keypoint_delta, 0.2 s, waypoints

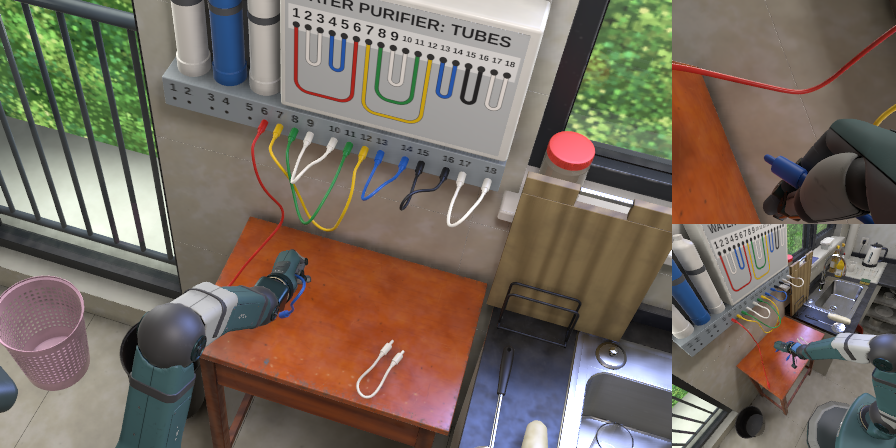R -4 1505 1068, 45 85 28, 3 -33 94, 0, tips 7 48 123, 18 43 123, 6 49 65. Base. Camera 1649, 3 78 63, 100 -4 0

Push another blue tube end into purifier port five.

R521507507476512497482511497t510523491i504481489m500497499 B500500500
